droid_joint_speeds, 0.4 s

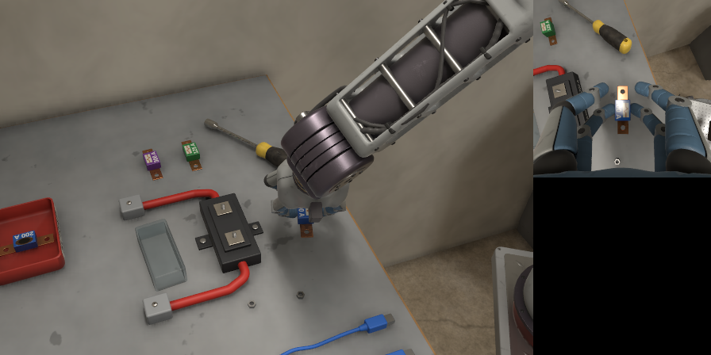R joints -14 10 130 -45 49 -149, 723 -32 74, 15 -51 -85, -96 -27 -1, 36, tips 18 -26 147, 18 26 147, -18 18 148, -18 -18 148. Torso joints 307. Base. Camera 643 572 715, 16 -69 -70, -97 -23 0

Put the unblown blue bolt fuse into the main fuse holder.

[-0.06, 0.22, -0.37, -0.04, -0.12, -0.45, 0.72, 0.000, 0.000, 0.000, 0.000, 0.000, 0.000, 0.000, 0.000, 0.000, 0.000, 0.000, 0.000, 0.000, 0.000, 0.000, 0.000]
